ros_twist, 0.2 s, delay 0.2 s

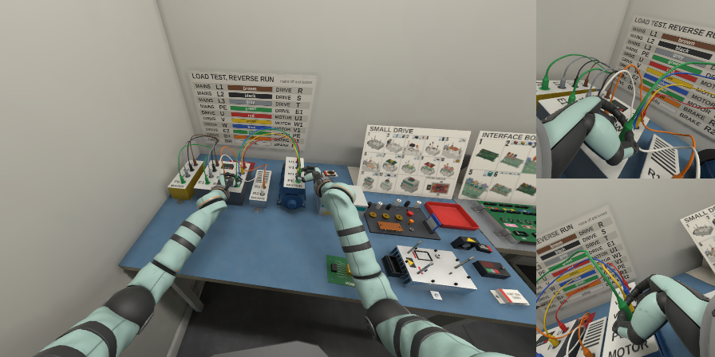R 629 -187 179, 60 71 -37, 76 -64 2, 3, tips 14 28 90, 15 48 91, 6 38 52. L 687 38 123, 57 -73 -38, -79 -61 -2, 2, tips 15 -29 90, 16 -49 91, 5 -38 52. Base. Head -7 36. Camera 134 -11 602, 74 -10 -66, -12 -99 1

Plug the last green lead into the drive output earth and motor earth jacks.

right_twist: {linear: {x: 0.001, y: 0.003, z: -0.025}, angular: {x: 0.00, y: 0.00, z: 0.00}}
right_gripper: {position: 0.000}
right_thumb: {thumb_x: 0.000, thumb_y: 0.000, thumb_z: 0.000}
right_index: {index_x: 0.000, index_y: 0.000, index_z: 0.000}
right_middle: {middle_x: 0.000, middle_y: 0.000, middle_z: 0.000}
left_twist: {linear: {x: 0.001, y: 0.002, z: -0.022}, angular: {x: 0.00, y: 0.00, z: 0.00}}
left_gripper: {position: 0.000}
left_thumb: {thumb_x: 0.000, thumb_y: 0.000, thumb_z: 0.000}
left_index: {index_x: 0.000, index_y: 0.000, index_z: 0.000}
left_middle: {middle_x: 0.000, middle_y: 0.000, middle_z: 0.000}
cmd_vel: {linear: {x: 0.000, y: 0.000}, angular: {z: 0.00}}
head: {pan: 0.00, tilt: 0.00}
